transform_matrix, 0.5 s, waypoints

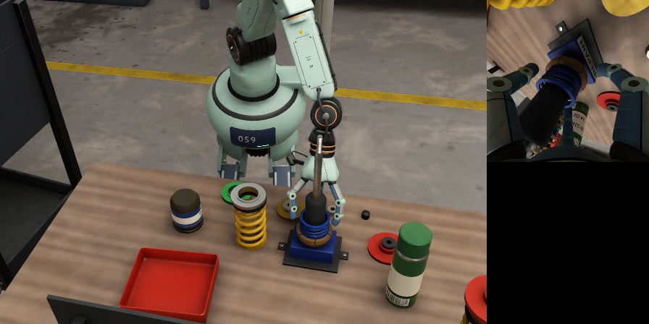R 463 187 117, 43 -7 -90, -31 92 -22, 100, tips 0 -58 147, 50 29 147, -50 29 147. Base. Camera 1410 129 1097, -75 -9 -65, -8 100 -4
matrix: -0.848 -0.315 0.427 0.463 -0.380 0.922 -0.074 0.187 -0.370 -0.225 -0.901 0.117; gripper: 0.100; thumb: 0.000 -0.058 0.147; index: 0.050 0.029 0.147; middle: -0.050 0.029 0.147
base: 0.000 0.000 0.000

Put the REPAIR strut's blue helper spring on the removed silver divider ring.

matrix: -0.848 -0.314 0.427 0.464 -0.379 0.922 -0.074 0.189 -0.371 -0.225 -0.901 0.119; gripper: 0.072; thumb: 0.000 -0.046 0.147; index: 0.036 0.021 0.147; middle: -0.036 0.021 0.147
